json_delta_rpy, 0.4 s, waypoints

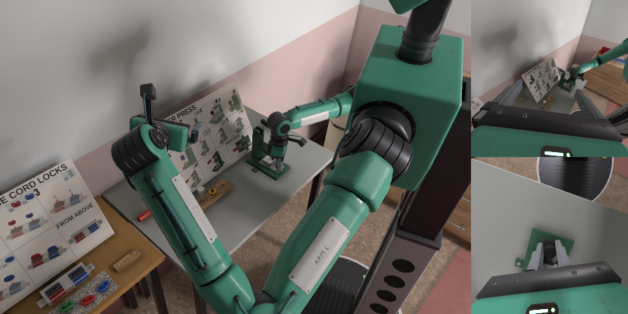R 381 -180 36, -11 -2 -99, -17 98 0, 24. L 500 331 570, 26 -88 -39, -97 -24 -10, 110. Base. Camera 96 883 1081, 30 -67 -68, -91 -42 1

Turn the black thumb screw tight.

{"right": {"position": {"x": 0.9, "y": 4.4, "z": -2.6}, "rotation": {"roll": -0.5, "pitch": 0.3, "yaw": -49.4}, "grip": 0.14}, "left": {"position": {"x": -0.1, "y": 0.4, "z": 0.0}, "rotation": {"roll": 0.1, "pitch": -0.1, "yaw": 0.0}}, "base": {"forward": 0.1, "left": 0.3, "turn_left": 0.0}}
